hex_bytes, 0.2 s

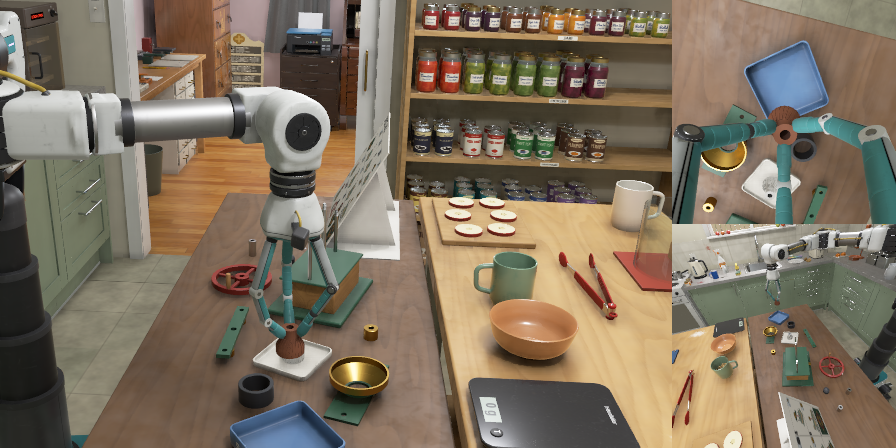R -49 504 879, -1 100 0, -94 -1 34, 18, tips 0 -15 198, 14 8 199, -13 7 198. Base. Camera 700, 1 37 93, 100 -3 0

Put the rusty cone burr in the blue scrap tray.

8877D3A5A800800800FBC800800800800800800800800800800800800
